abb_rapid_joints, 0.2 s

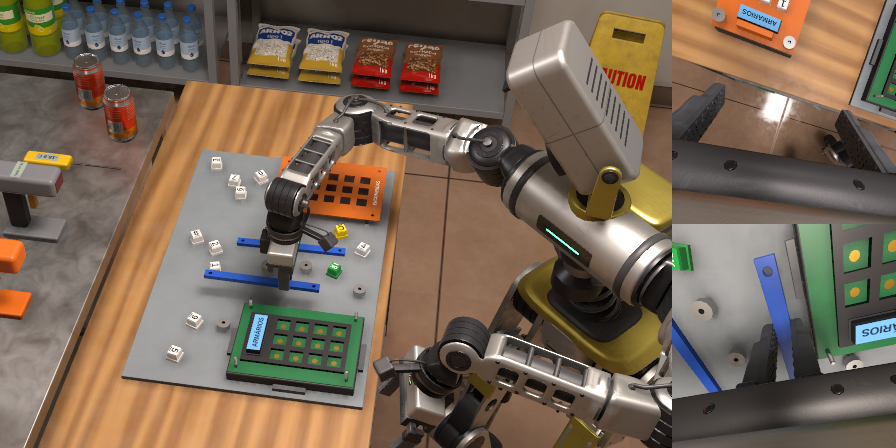R joints 57 71 -55 104 -99 95 -105, 414 -372 76, 2 2 -100, 72 70 3, 15. L joints 107 30 -92 88 -84 72 -160, 540 64 234, 33 -27 -90, -64 -77 0, 110. Torso joints 413. Base. Camera 1146 654 1472, -45 -55 -70, -79 61 3
T_ROB_R: MoveAbsJ [57.3,71.3,-54.8,104.2,-98.5,94.7,-104.9], vmax, fine, tool0;
T_ROB_R: g_MoveTo 15.0;
T_ROB_L: MoveAbsJ [107.0,30.3,-92.4,88.4,-83.9,72.5,-160.1], vmax, fine, tool0;
T_ROB_L: g_MoveTo 110.0;
Set_torso [413.5];
Set_base [0.0,0.0,0.0];

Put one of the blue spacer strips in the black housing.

T_ROB_R: MoveAbsJ [57.8,70.0,-53.4,114.2,-96.7,95.6,-94.0], vmax, fine, tool0;
T_ROB_R: g_MoveTo 0.0;
Set_base [-0.3,0.1,0.0];
